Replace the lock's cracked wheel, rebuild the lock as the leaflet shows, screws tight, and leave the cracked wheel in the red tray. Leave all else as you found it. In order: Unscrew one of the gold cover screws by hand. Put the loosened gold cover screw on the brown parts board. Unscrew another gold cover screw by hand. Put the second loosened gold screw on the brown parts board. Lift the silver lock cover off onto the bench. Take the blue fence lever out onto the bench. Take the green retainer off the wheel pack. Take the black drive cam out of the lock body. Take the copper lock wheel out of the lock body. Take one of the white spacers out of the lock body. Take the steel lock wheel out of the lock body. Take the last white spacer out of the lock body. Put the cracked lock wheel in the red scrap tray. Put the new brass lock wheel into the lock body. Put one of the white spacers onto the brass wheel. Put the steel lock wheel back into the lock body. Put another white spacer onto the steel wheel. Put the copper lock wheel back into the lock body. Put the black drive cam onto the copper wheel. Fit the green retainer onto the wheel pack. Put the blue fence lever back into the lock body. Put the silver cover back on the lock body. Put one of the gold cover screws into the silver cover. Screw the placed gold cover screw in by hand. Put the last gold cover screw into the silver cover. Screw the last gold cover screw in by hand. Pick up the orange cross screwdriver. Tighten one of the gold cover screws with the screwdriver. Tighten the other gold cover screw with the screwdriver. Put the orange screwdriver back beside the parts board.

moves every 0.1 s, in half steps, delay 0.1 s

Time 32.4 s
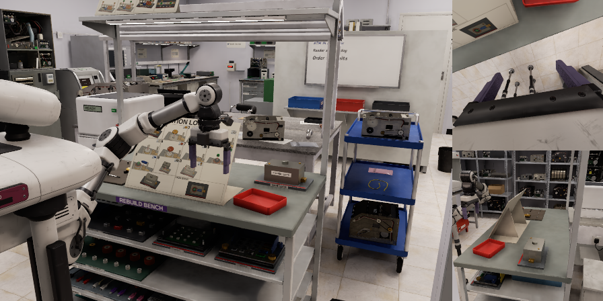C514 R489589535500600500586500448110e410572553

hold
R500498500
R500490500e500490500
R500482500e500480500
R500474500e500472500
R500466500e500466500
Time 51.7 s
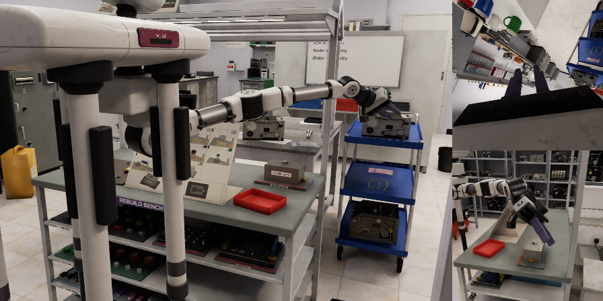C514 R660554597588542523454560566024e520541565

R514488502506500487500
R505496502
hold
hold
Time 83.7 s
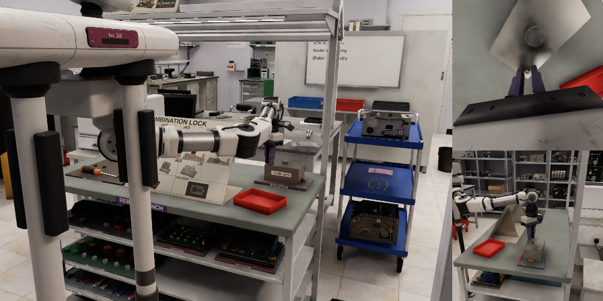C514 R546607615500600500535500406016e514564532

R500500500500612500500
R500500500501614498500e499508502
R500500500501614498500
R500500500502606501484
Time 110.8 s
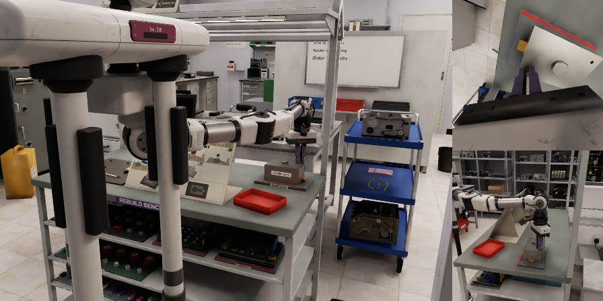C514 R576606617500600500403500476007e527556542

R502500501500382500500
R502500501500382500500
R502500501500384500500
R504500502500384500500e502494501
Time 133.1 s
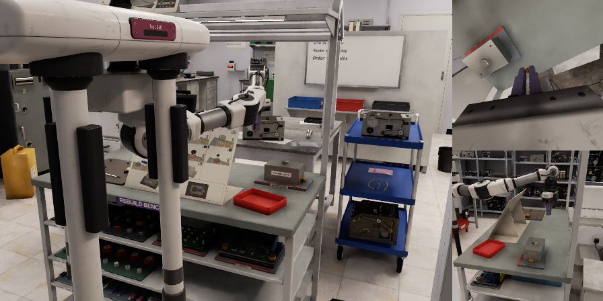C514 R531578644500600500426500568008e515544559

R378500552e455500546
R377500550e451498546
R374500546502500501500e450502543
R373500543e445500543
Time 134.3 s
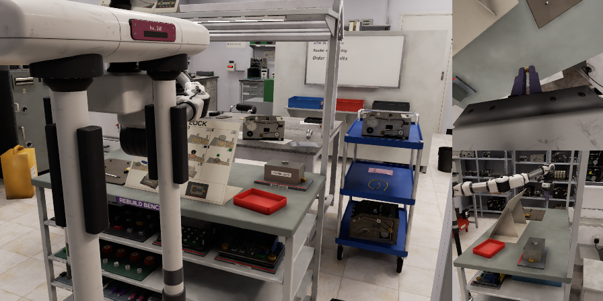C514 R447578670500600500427500568008e474543587

R366500505
R367504499
R368508491
R369522485e420504501
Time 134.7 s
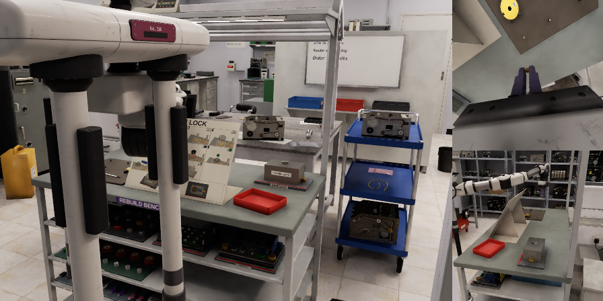C514 R417579671500600500426500568008e454542591

R369538480e425510497
R370558472
R373572465
R383584462
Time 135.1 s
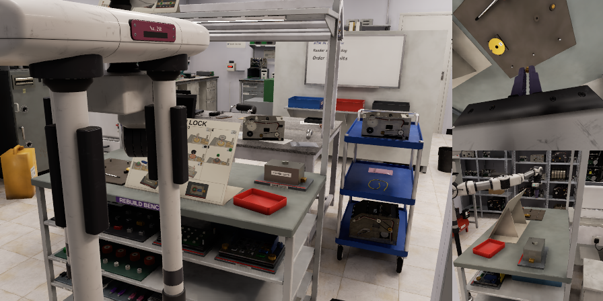C514 R388589666500600500427500568008e436545591

R400588464
R430586471
R458578481
R482562492
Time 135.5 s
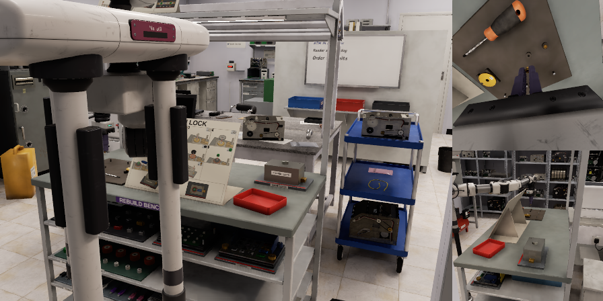C514 R369607659500600500427501568008e426555590

R495546498
R500528500e507508499
R502512501
R502502501
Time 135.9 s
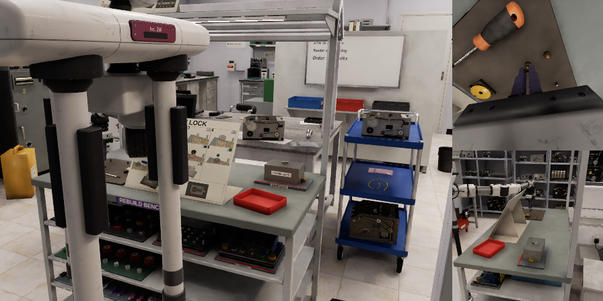C514 R368616658500600500427500568008e425561589

hold
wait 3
R500504500
R502508501
R504510502
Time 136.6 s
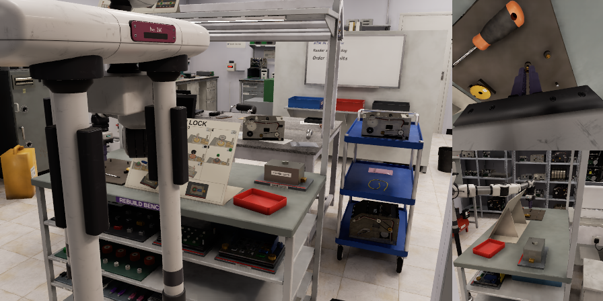C514 R368617658500600500427500568008e425561589

R502510501
R500510500
R500510500
R500510500
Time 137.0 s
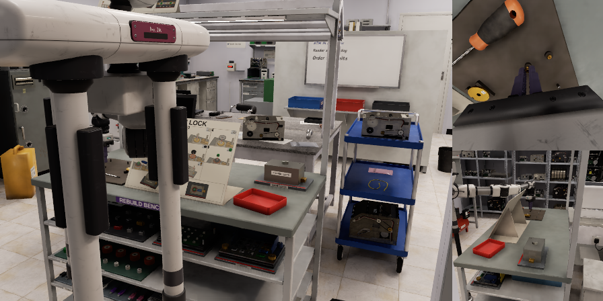C514 R368619659500600500427500568008e425562589

R500510500
R500510500
R500500500
hold
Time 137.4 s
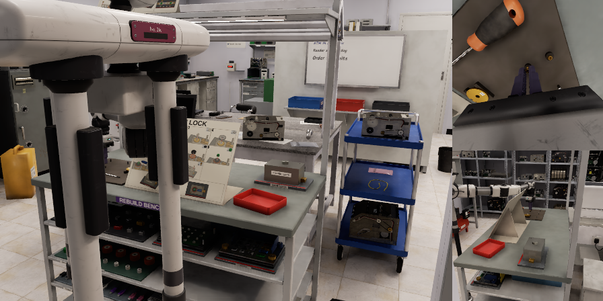C514 R368620659500600500427500568008e425562589

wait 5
R500502500
hold
R500504500
hold
hold
hold
hold
R500506500
hold
R498504499
hold
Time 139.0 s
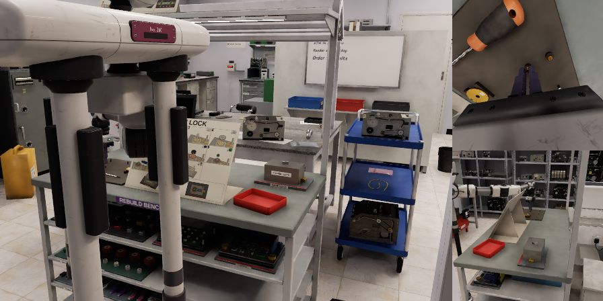C514 R368620658500600500427500568008e425563589

R499504502
R498504504
R499504502
R502504501
R504504500
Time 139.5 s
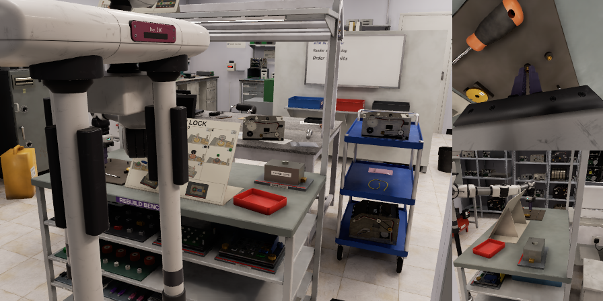C514 R368620659500600500427500568008e424562589

R505504498
R503504497
R501502498
R500502500
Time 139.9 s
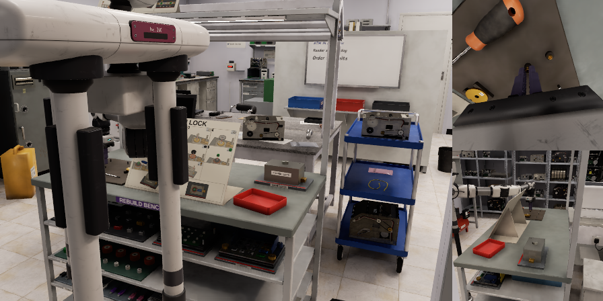C514 R368620659500600500427500568008e426563589

R500504500
hold
R500502500502500501500
R500502500
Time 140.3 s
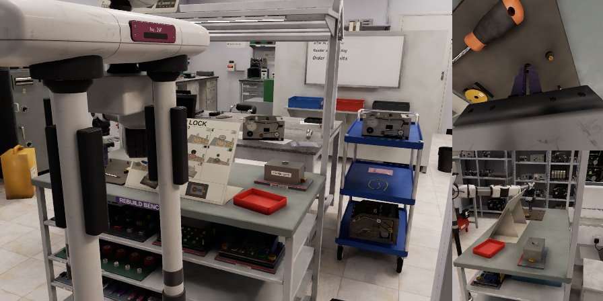C514 R368621659500600500427500568008e425563589

R500504500
R500504500
R500504500
R500504500
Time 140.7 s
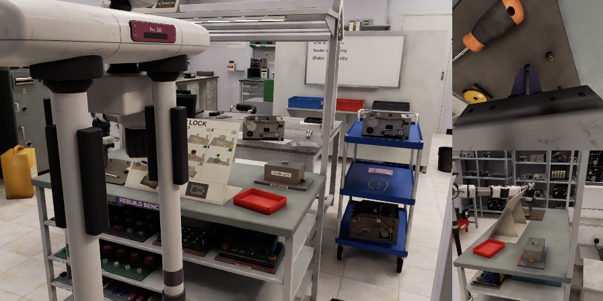C514 R368622659500600500427499568008e426564589

hold
R500504500
hold
R500506500
hold
R500508500
R500506500
hold
hold
R500500500
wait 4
R500500500500500500512
hold
hold
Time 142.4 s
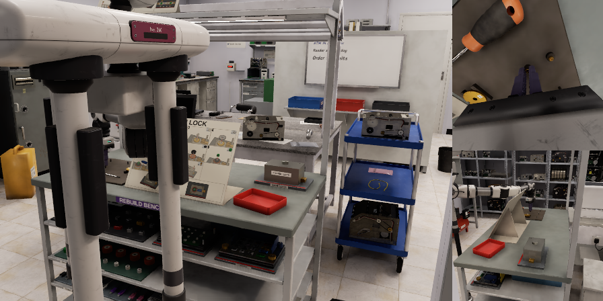C514 R368622659499600500427499568008e426564589

hold
hold
hold
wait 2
R500490500
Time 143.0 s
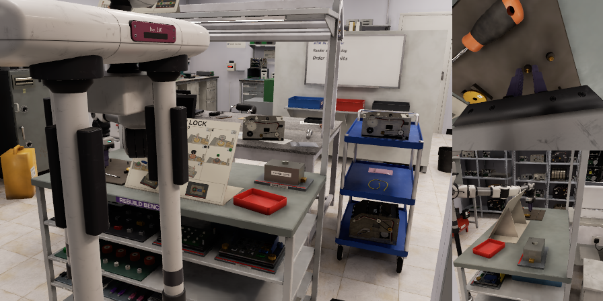C514 R368622659500600500427499568020e426564589

R499476502
R499456502
R502438501498502499522
R515420505498512499500
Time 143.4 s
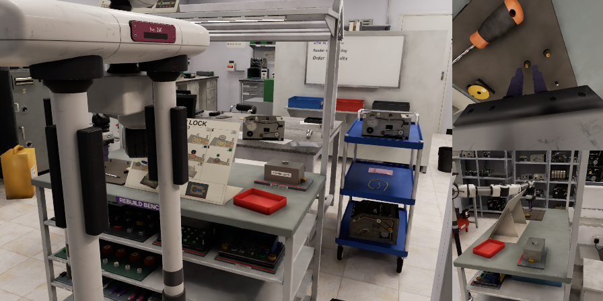C514 R368615659500600500427499568020e426561589

R534406511500524500500
R569398522500546500500
R599394529500568500500e553444509
R623396529500584500500e572444506
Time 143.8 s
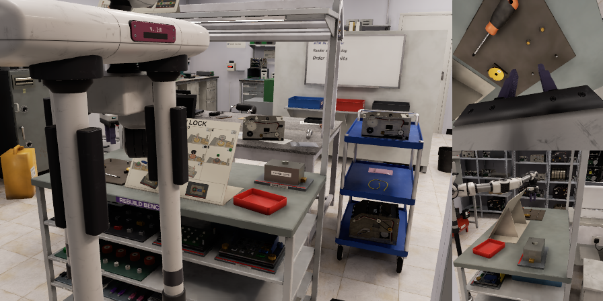C514 R379594663500600500447500585042e430552590

R637402527500592500500
R642416520500594500500
R642430516500594500500
R641452513500596500500
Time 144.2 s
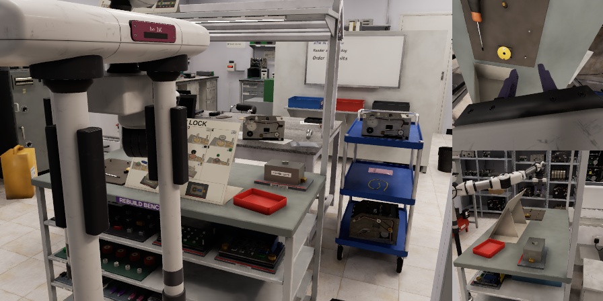C514 R409574667500600500514500599042e447542591

R641472513500596500500e576484488
R640488511500596500500
R639494508500596500500
R640500502500596500500
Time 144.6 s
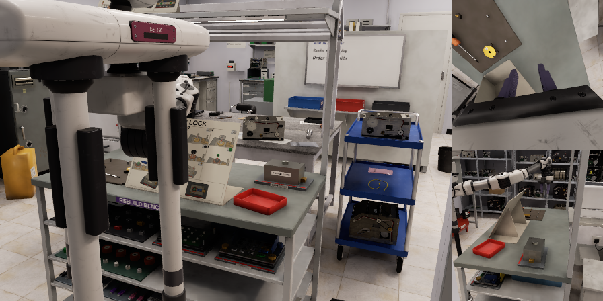C514 R440568669500600500577500564042e464539588

R640500497500596500500
R639500488500594500500e570496477
R638500481500594500500
R638500477501596498500
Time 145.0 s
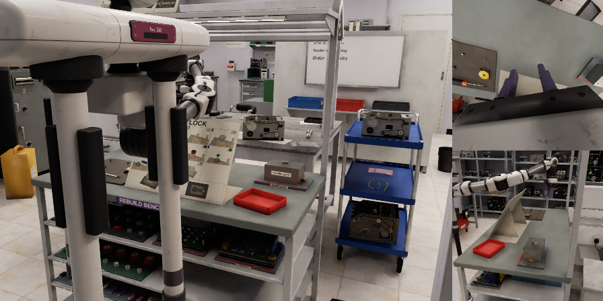C514 R471568668500600500600500497042e479539584

R636502471500596500500
R633502459500596500500
R628500444500596500500e584494446
R616504418501594498500e609480409
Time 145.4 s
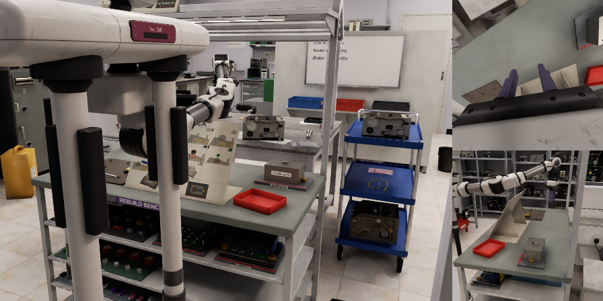C514 R501568659500600500572500431042e494541577

R602512390501594498500e621468377
R587534375499596502500e613476362
R577548373499596502500e594498365
R571556392499588502500e570516384
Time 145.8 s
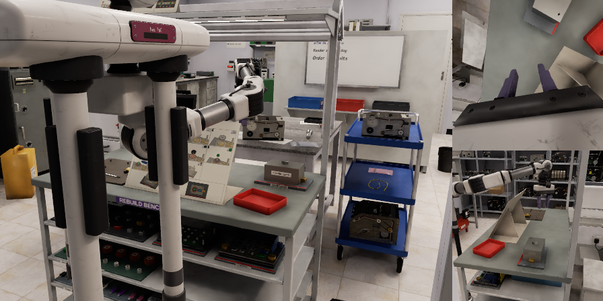C514 R522573635501600500508500400042e518536552

R564552417501576503500e547522410
R547538449499554502500e526516444
R530520472500532500500
R513508491500514500500
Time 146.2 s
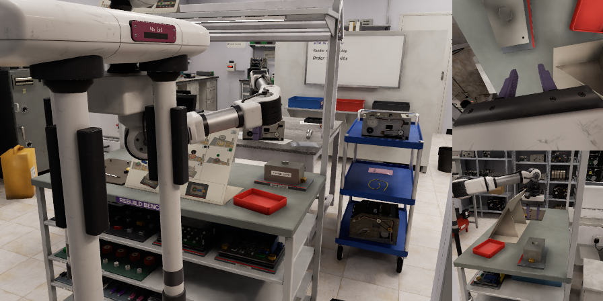C514 R534582619500600500459500409042e530539532

hold
R500500500
R500500500
hold
B501496500
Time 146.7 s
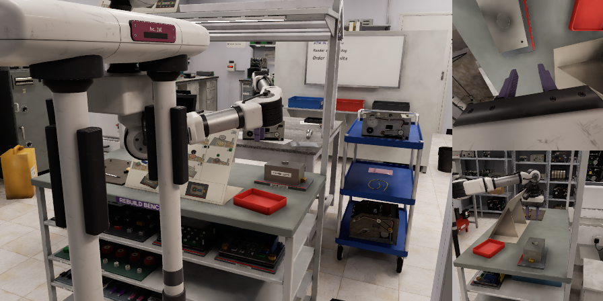C514 R535583618500600500456500410042e530540530

B504488500
B507479500
B509472500
B510467500
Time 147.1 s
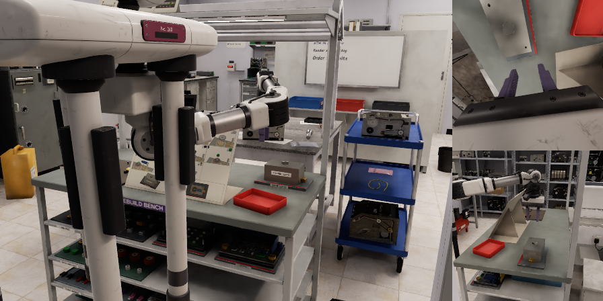C514 R542583618500600500456500410042e535540530

B511464500
B511464500
B511465500
B510468500
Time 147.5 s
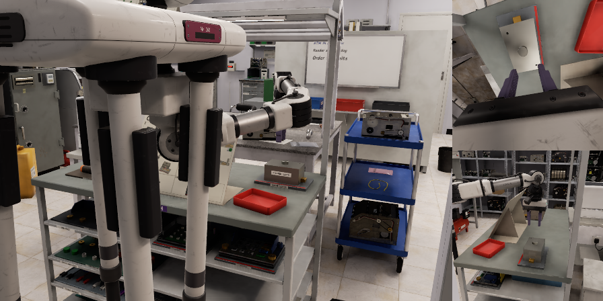C514 R558583616500600500456500410042e551540528

B508474500
B506481500
B504489500
hold
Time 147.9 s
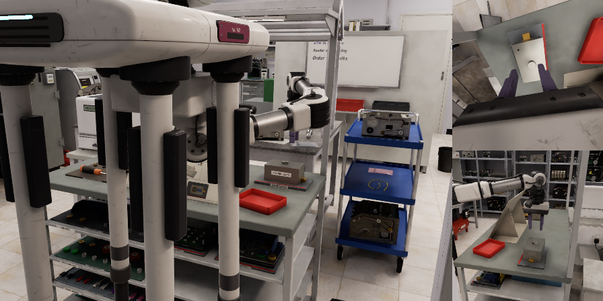C514 R569583614500600500456500410042e563540526

hold
hold
hold
hold
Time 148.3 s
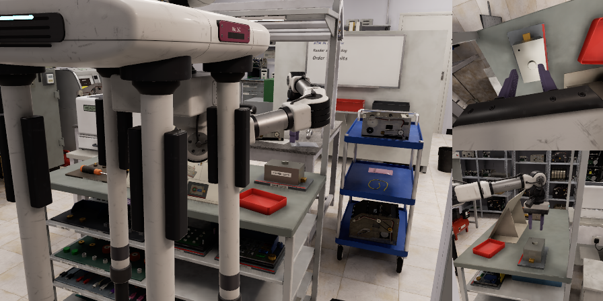C514 R569583614500600500456500410042e564540526

hold
hold
R493514501
R483532503
R472558505
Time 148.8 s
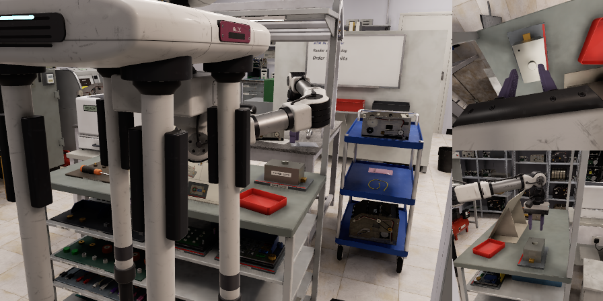C514 R569584615500600500456500410042e565541526

R463574505
R467564505
R479540504
R488518501
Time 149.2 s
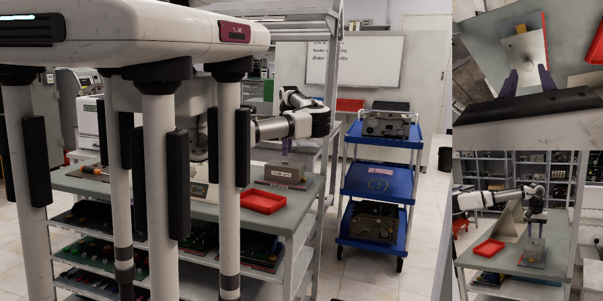C514 R562598616500600500456500410042e565548527

hold
hold
hold
hold
R504512502
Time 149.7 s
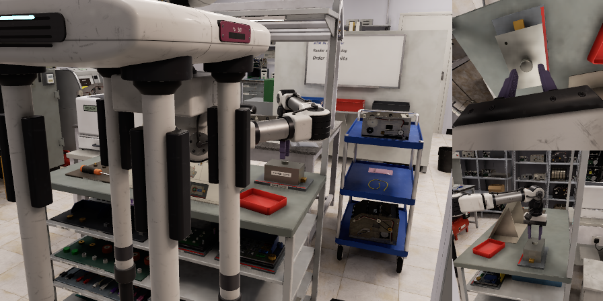C514 R561600616500600500456500410042e565550527

R505524502
R504530502
R500526500
R500516500
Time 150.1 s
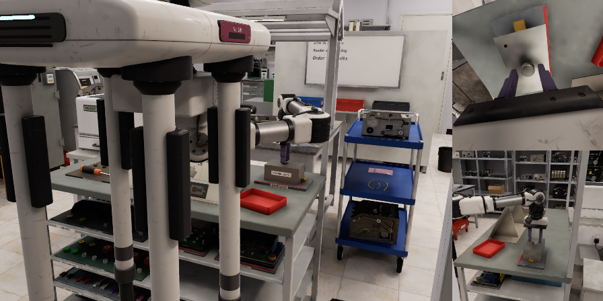C514 R561605616500600500456500410042e565552527

R500506500500498500460
R500502500500498500460
R500502500500500500460
hold
